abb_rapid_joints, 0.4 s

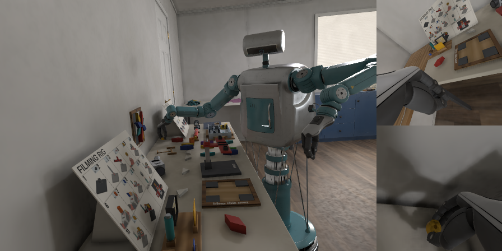R joints 21 49 4 80 13 -84 65, 450 -640 37, 0 -1 -100, 24 -97 1, 23, tips 15 27 124, 24 66 126, 6 65 125. L joints 53 105 -62 118 76 -36 26, 407 482 154, 0 1 -100, -100 -1 0, 0, tips 14 -44 124, 24 -51 125, 6 -53 125. Torso joints 290. Base. Camera 1180 965 454, -50 -84 -19, -85 52 -8
T_ROB_R: MoveAbsJ [20.7,49.3,4.3,80.4,13.0,-83.5,64.8], vmax, fine, tool0;
T_ROB_R: g_MoveTo 23.4;
T_ROB_R: Set_thumb [15.1,26.8,124.3];
T_ROB_R: Set_index [24.2,65.6,125.8];
T_ROB_R: Set_middle [5.7,64.8,124.9];
T_ROB_L: MoveAbsJ [53.2,105.5,-62.0,118.4,75.9,-36.2,25.8], vmax, fine, tool0;
T_ROB_L: g_MoveTo 0.0;
T_ROB_L: Set_thumb [14.4,-43.8,123.7];
T_ROB_L: Set_index [24.2,-50.7,125.3];
T_ROB_L: Set_middle [6.4,-52.9,125.0];
Set_torso [290.2];
Set_base [0.0,0.0,0.0];

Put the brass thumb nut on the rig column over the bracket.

T_ROB_R: MoveAbsJ [13.6,53.1,9.0,96.1,21.2,-86.6,56.8], vmax, fine, tool0;
T_ROB_R: g_MoveTo 7.8;
T_ROB_R: Set_thumb [18.0,53.8,114.3];
T_ROB_R: Set_index [21.3,49.3,120.7];
T_ROB_R: Set_middle [5.7,52.7,119.9];
T_ROB_L: Set_thumb [15.4,-46.9,122.8];
T_ROB_L: Set_index [23.7,-48.5,125.1];
T_ROB_L: Set_middle [6.3,-51.4,124.9];
Set_base [0.1,0.2,0.0];
